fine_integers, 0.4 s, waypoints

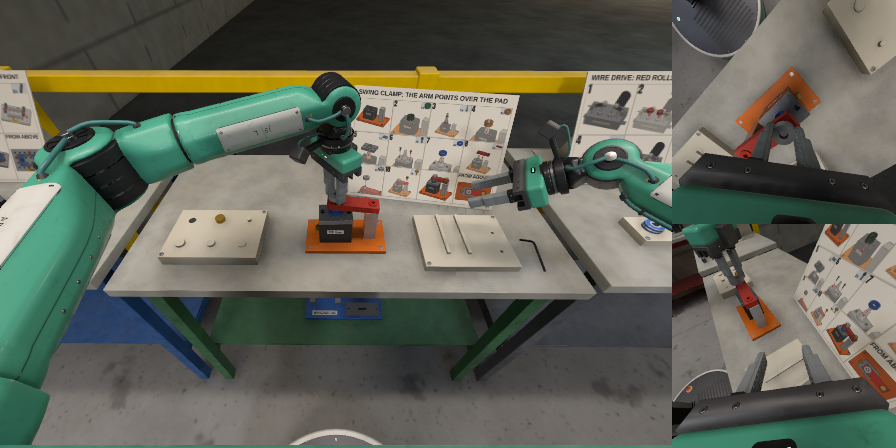R 605 -305 981, 34 74 -58, 91 -42 0, 52. L 620 0 967, 0 0 -100, 80 60 0, 30. Base. Head 0 46. Camera 136 -2 1374, 69 0 -72, 0 -100 0
60458,-30531,98125,-20418,-13090,-10548,5177,61999,-38,96743,14068,28062,4,2969,0,0,0,0,8016

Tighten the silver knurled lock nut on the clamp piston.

60458,-30531,98128,-20418,-13089,-10550,5177,62009,-73,96663,12578,28750,-41,4469,-8,10,-1,-6,8017
